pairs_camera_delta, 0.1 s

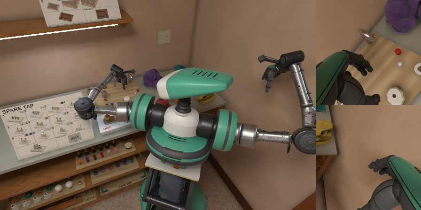R 557 -110 940, 0 75 66, 31 -62 72, 96, tips 15 -12 123, 21 106 124, 4 106 125, -13 107 122, -28 104 102. L -249 -144 1361, 1 76 65, 6 65 -76, 47, tips 15 -16 124, 24 -78 126, 7 -78 125, -10 -41 66, -21 -39 60. Base. Camera 920, 0 -75 -66

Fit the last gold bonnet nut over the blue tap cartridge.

R: position x=+0 y=+0 z=+1 thumb thumb_x=+0 thumb_y=+0 thumb_z=+0 | L: position x=-52 y=-2 z=+27 rotation rx=-0.1 ry=-7.6 rz=-5.7 grip=+1 thumb thumb_x=+0 thumb_y=+0 thumb_z=+0 index index_x=+0 index_y=+0 index_z=-1 middle middle_x=+0 middle_y=+0 middle_z=+0 ring ring_x=+0 ring_y=+0 ring_z=+0 little little_x=+0 little_y=+0 little_z=+0 | base forward=+0 left=+0 turn_left=+0.0
